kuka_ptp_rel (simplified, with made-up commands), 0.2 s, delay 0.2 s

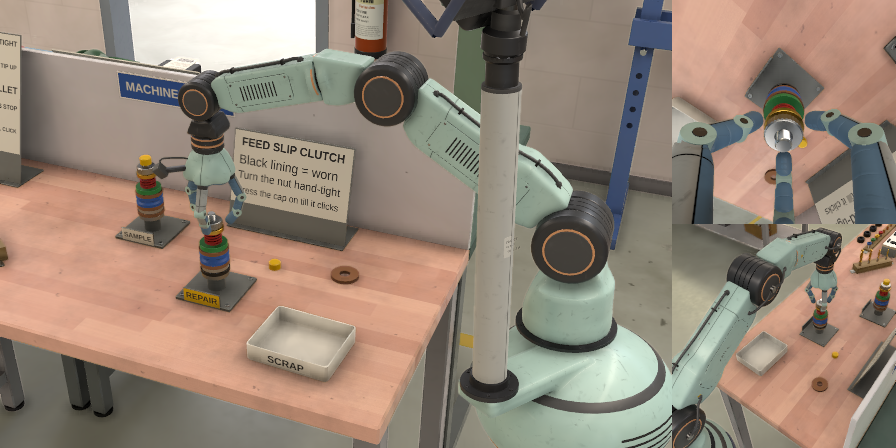R joints -38 48 55 -3 73 82, 516 398 163, 0 1 -100, 72 -70 -1, 49, tips 0 -32 147, 28 16 147, -28 16 147. Torso joints 308. Base. Camera -838 962 1000, 73 -46 -50, -52 -85 1

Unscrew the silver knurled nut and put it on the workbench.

PTP_REL {A1 0.06, A2 0.00, A3 0.02, A4 0.25, A5 -0.08, A6 23.52}
GRIP(48.8)
